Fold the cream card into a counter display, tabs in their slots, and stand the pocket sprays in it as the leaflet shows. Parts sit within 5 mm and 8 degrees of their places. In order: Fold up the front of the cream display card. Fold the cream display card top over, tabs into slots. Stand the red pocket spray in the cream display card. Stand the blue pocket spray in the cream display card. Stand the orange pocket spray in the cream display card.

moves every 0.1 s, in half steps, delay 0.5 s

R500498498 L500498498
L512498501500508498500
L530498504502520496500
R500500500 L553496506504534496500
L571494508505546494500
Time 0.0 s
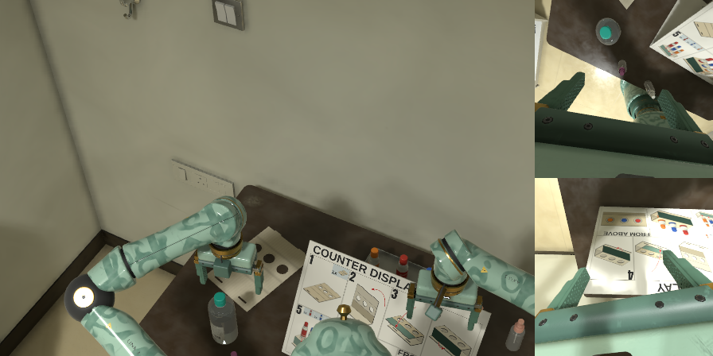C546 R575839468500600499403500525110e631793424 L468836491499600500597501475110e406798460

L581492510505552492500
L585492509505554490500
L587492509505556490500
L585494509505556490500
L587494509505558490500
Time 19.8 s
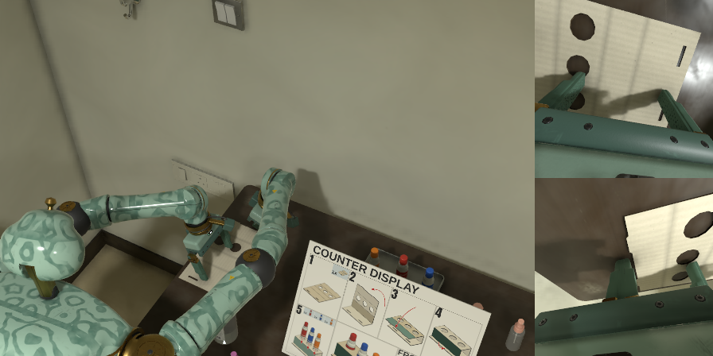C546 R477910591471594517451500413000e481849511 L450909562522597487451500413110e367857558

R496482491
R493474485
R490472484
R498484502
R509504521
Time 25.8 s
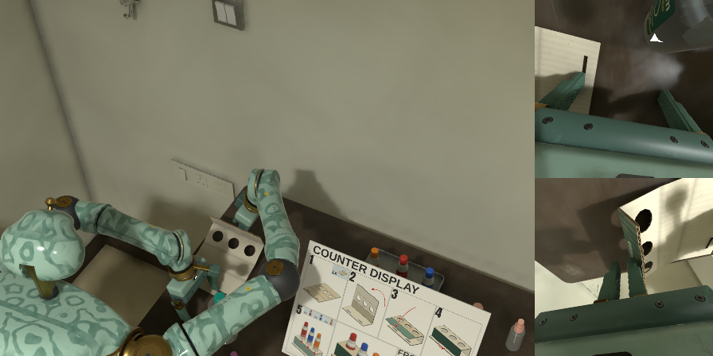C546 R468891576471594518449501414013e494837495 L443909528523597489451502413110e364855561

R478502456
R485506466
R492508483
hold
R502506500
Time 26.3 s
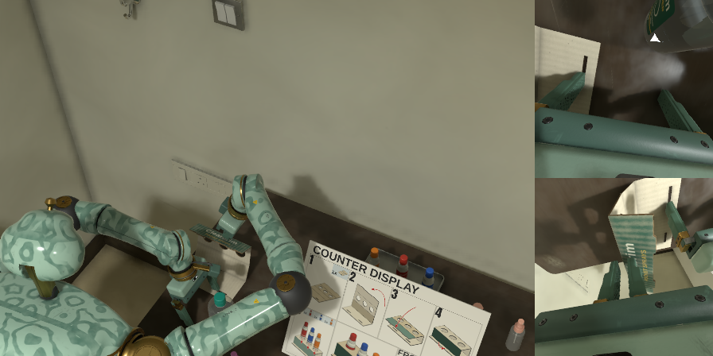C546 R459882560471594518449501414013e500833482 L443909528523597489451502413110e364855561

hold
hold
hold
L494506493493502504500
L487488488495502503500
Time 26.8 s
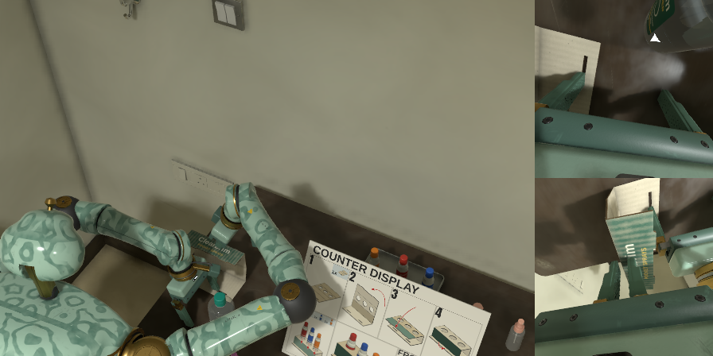C546 R457882555470594518450500414013e501834480 L443909528523597489451502413110e364855561

R501506496 L471466480
R498506490 L458442476497500503500
R493510485 L452426484
R490514484 L453414500
R490520482 L460410521
R492524481 L474416542
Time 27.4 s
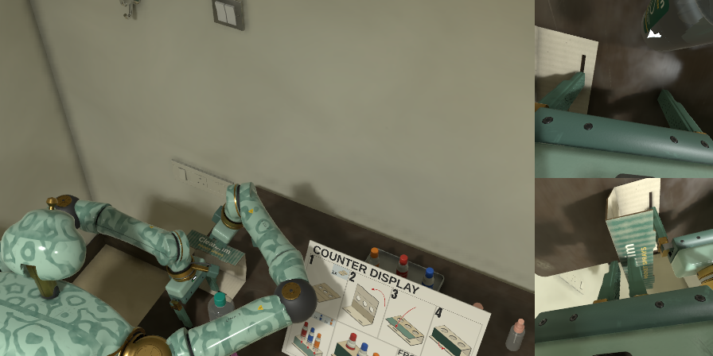C546 R457882555470594517450500414013e502834479 L440906526523597487450500413110e362852562

R493526485 L499444564
R496526489 L523480579
R493526487e503502493 L537512584
R490524480 L542532579
R489522476 L536546562
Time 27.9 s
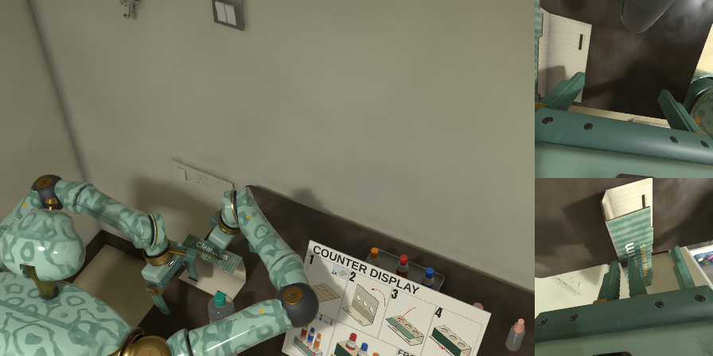C546 R454884551470594518450500414013e503835476 L429883529523597487450500413110e353837567

R488526474 L526550544
R487530476 L513538524
R490532480 L506524507
R493528485
R496522491
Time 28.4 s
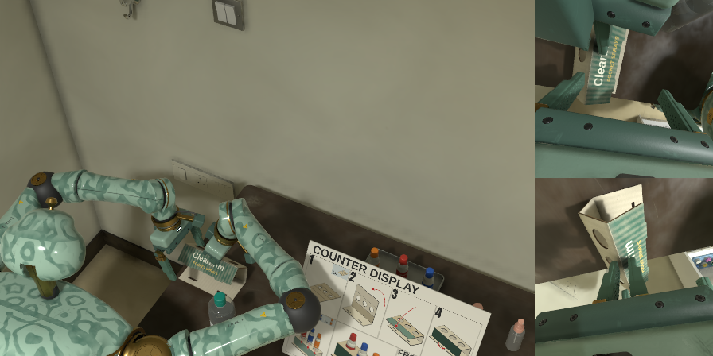C546 R452889546470594517450500414014e504836474 L437885548521597486450498414110e356843566

R499514496
hold
hold
hold
L500514498
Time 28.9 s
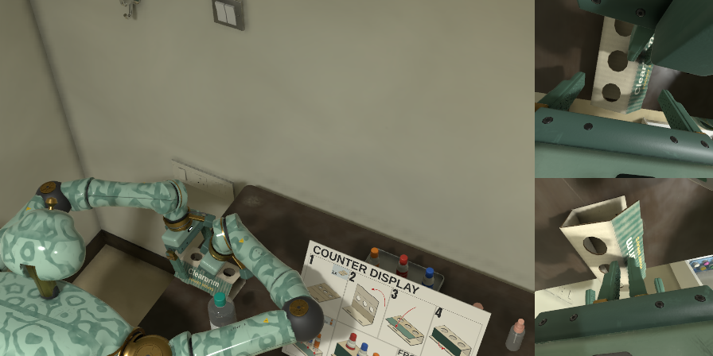C546 R449895541470594517450500413013e505839471 L440893552521597486450499414110e357847566

R500500500500502498500 L499528496500502500500
L501538496
R500498500 L500542498500500500494
L500538500
L500530502500500500481
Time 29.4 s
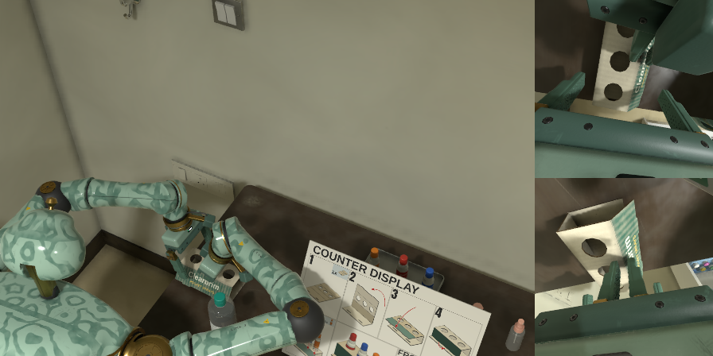C546 R449896541470594517450500413013e505840471 L440894552522597486450499413110e357847566

L503520505
L506518509500500500481
L507512513
R500500500 L506506511502500500497
L506502507
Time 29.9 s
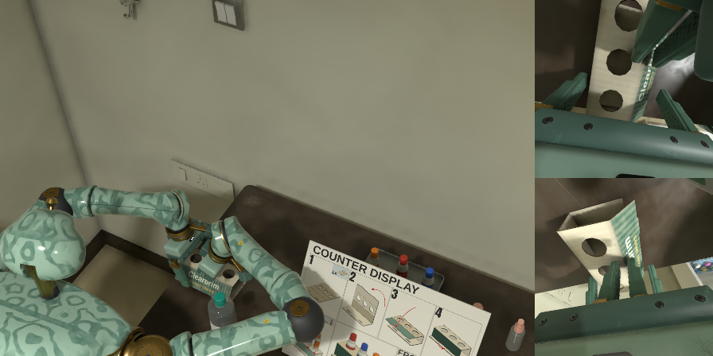C546 R449896541471594517449500414013e505839472 L440904552521597486449499414089e357854566

hold
hold
L500500498500500498490
L500500498500500498490
L500500498500500500500
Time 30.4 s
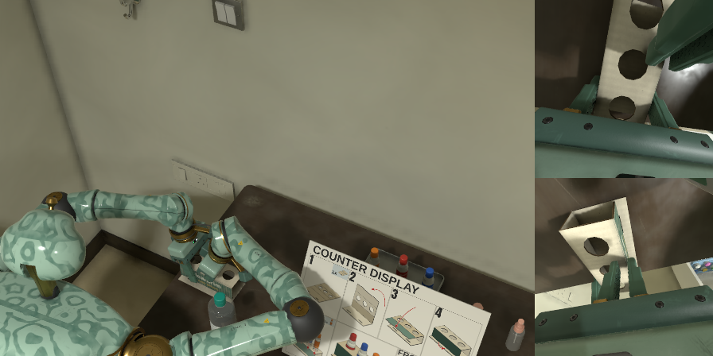C546 R449896541471594517449500414013e505839472 L442907555521597487449499414064e358856565

L498502498
R500502498 L497504497
R497502497 L497504497500500500504
R497502497 L497504495
R497502497 L497504497498500500500
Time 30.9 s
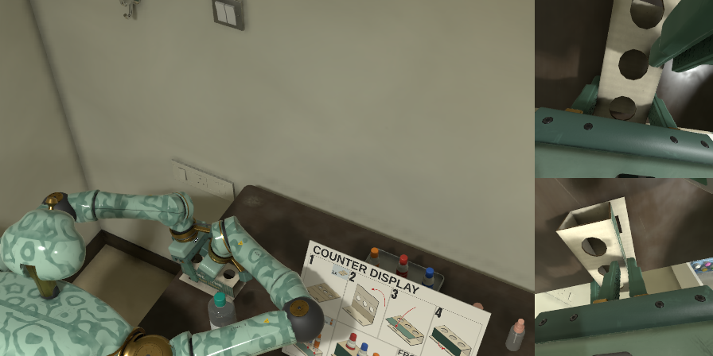C546 R449896541471594517449500414013e505839472 L442907555522597487449499414061e358856565

hold
hold
hold
L499504496498500500510
L499504496498500500504
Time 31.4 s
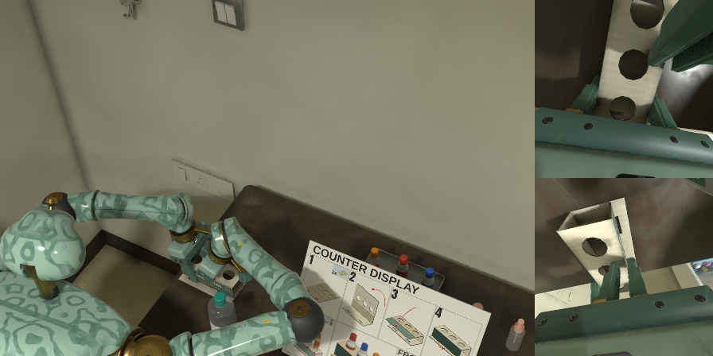C546 R449896541471594518449500414013e505840471 L442907554522597487449500414061e358856565

L497500497
R500502500 L497500495498502500504
R500504500 L496500493
L499500496500500500500
R500506500500502500500 L500498498500500500496
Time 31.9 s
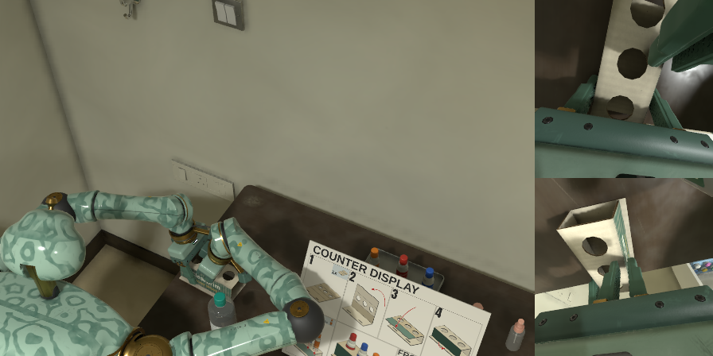C546 R448896540471594517449500414013e505840471 L441908554522597487449500414066e358856565

hold
L502498500500500500490
L502498502502500500490
L503498503
L502500502
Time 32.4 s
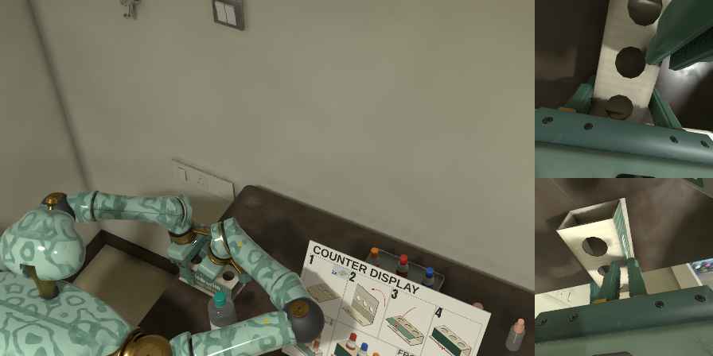C546 R449897540471594518449500414013e505840471 L441908553521597486448499414071e357856565

L502498502500500500497
R500506500
R500510500
hold
L502498500500498500496
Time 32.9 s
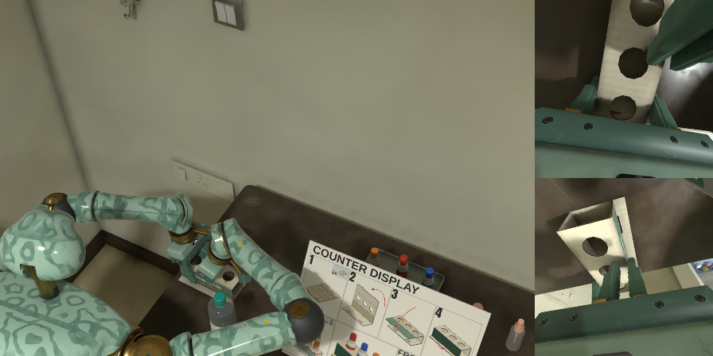C546 R449897540471594518448500414013e505840471 L441908554521597486448499414063e358856565

L500498500500498500508
R498510498
hold
hold
hold
hold
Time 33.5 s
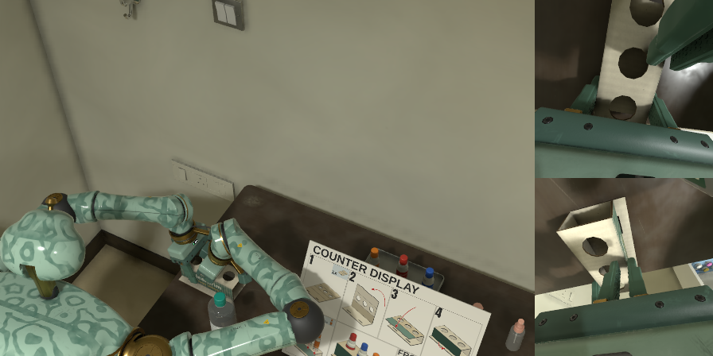C546 R449897540471594518448501414013e505840471 L441908554521597487448500414062e358856565

hold
hold
L500498502
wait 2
R498500498 L500484502498500500522
R500488498 L498464502
R503470495 L496432501
R507450492500498500515 L491410498
R509434492 L479404490
R507428494500500500518 L466410483
R503440497 L454414477
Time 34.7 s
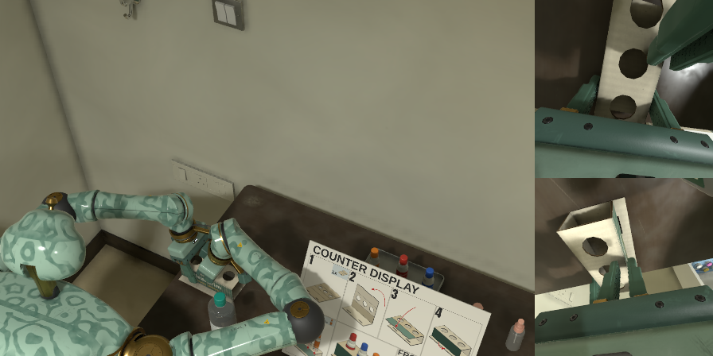C546 R449896540471594518448500414013e505840471 L441904554521597486448499415084e358854565

R500458498e496476499 L449418470
R498478498 L446422469
L444420469
L446420467
L448424468
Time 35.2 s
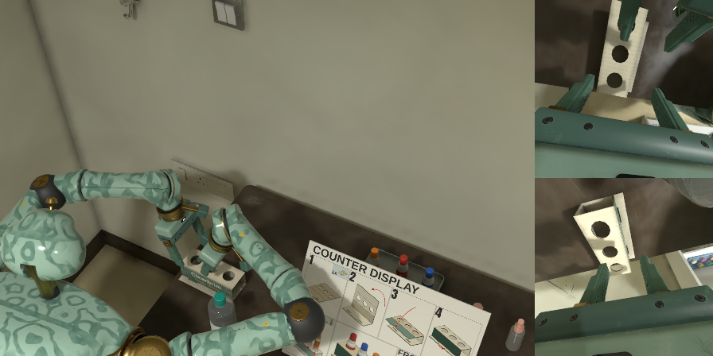C546 R451880539471594518449500414046e505834468 L434879551522597486448500414084e352839568

L458438474
L467454480
L483476489
hold
hold
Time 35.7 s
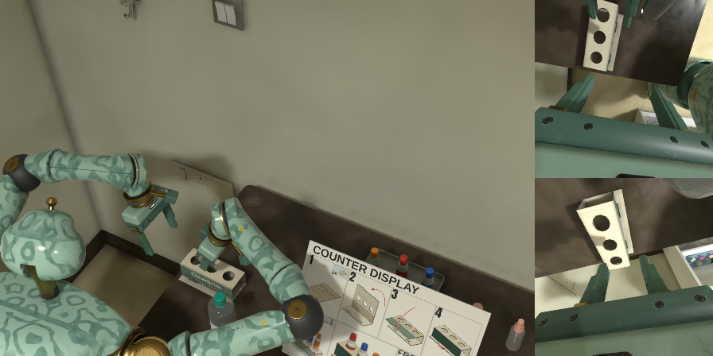C546 R451877539471594518449500414046e504832468 L419856542522597487449500414084e341823568

hold
L498498498
hold
R500496500 L500496498
R500486498e500502500 L500488498e496482493
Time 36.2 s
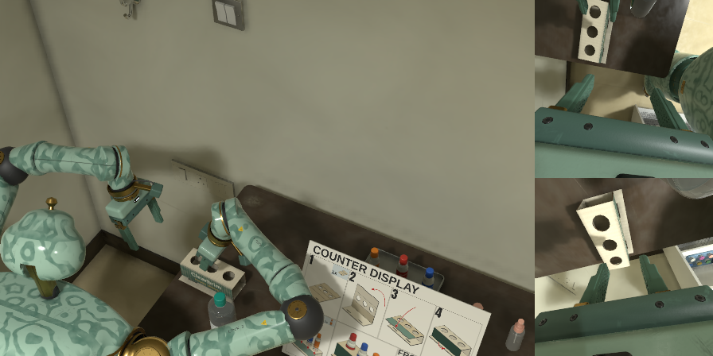C546 R451877539471594518449500414046e504832468 L416851541522597486448499414084e338818567

R499474496e498496498 L499474496e493468487
R499464496e495482497 L497464495502498500500e492460483
R498456498e493478497 L497456495e494458483
R500448498500500500500e493472497 L500448500e496454480
R500458498e493470495 L500458500e496460482
R498468498e493476495 L499468496e495470487
R498462500e493470495 L500464500e497464486
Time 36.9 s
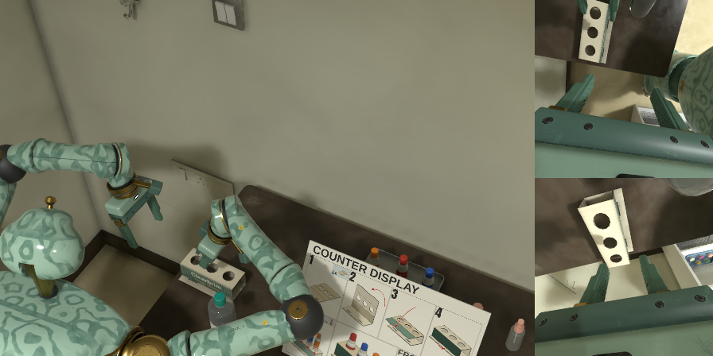C546 R451873539471594518449500414046e504830468 L416847540522597486448499414084e336812565

R500456498e490464494 L500458500e496458482
R500458498e490462494 L498456498e497458484
R500456500e490460494 L500454498e496458482
R498458500e490462494 L500458500e497460484
R500456498e490462494 L500456500e497460484
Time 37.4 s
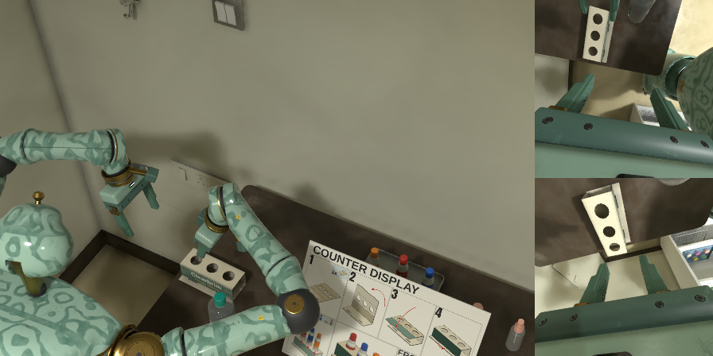C546 R451862539471594518449500414046e501822467 L416836540522597487449500414084e336801560

R500456500e490460494 L500456500e497458484
R498454500e491460496 L500456498e499458484
R498458500e491464496 L500458500e499462486
R500460500e492464493 L500458500e499462486
R500460500e492464493 L500460500e497462486
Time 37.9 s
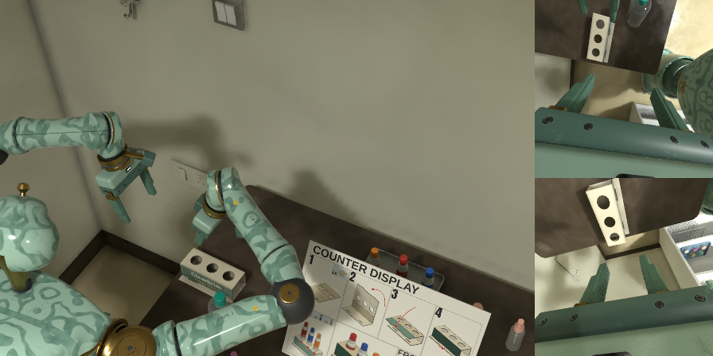C546 R451848539471594518449500414046e499811466 L415822540522597487449500414084e335789555

R500460498e491464496 L500460500e499462488
R500458500e491464496 L498460500e499462488
R500464500500500502500e491466496 L498464500e500466490
R500474500e493472497 L500474502e500472492
R500484500500500500500e496486501 L502484502e501484496
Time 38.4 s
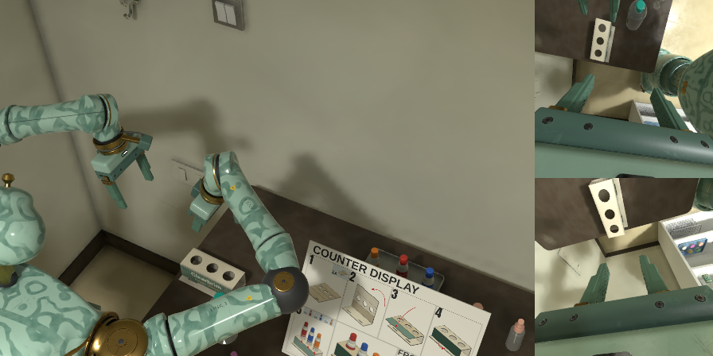C546 R451838539471594518449500414046e496801465 L416812540522597487449499414084e335778551

R500496502
L500498500
hold
hold
hold
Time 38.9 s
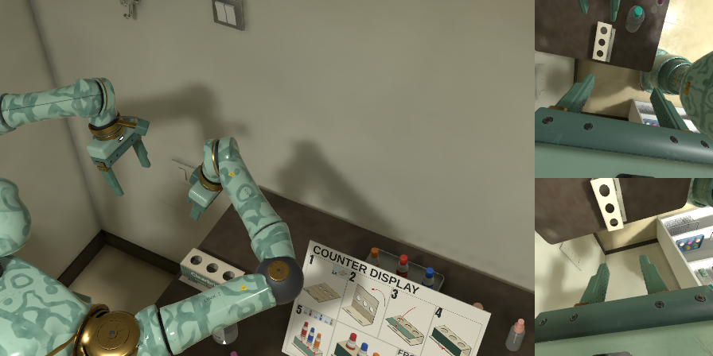C546 R451829539470594518449500414046e494793465 L416803540522597487449500414084e335770549

hold
B499497503
B497490509
B496483515
B495478521
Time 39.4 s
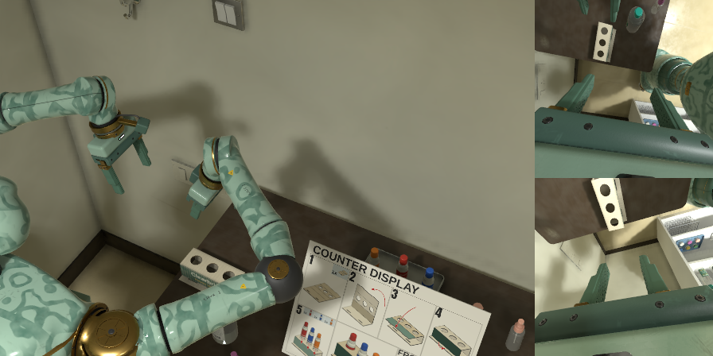C546 R451829539470594518449500414046e494793465 L416803541522597487449500414084e335770549

B493472526
B492467531
B491462535
B490458538
B490455541
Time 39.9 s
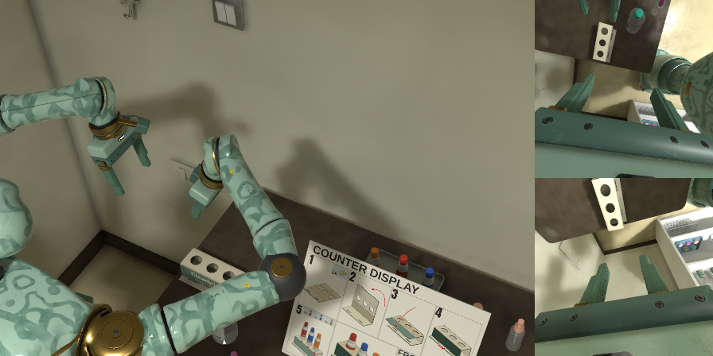C546 R452829539470594517452500412046e499793467 L417803539522597488452500412084e336770543

B490453543
B489452544
B489452544
B489452545
B489453543
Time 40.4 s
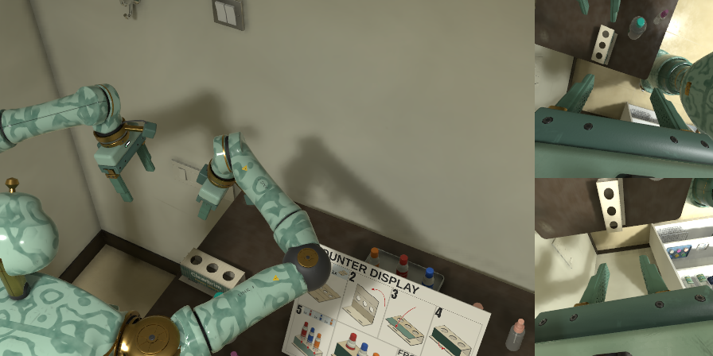C546 R456829539468594513464500407046e512793473 L421803534524597491464500407084e341770527

B490456540
B491459538
B491463533
B492468529
B494474525
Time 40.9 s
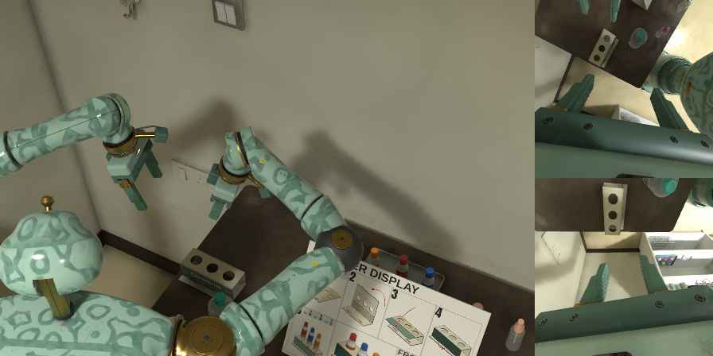C546 R461829539466594506482500402046e527793484 L428803528525597495482500402084e349770508

B495479519
B496485513
B498492508
hold
R496498499
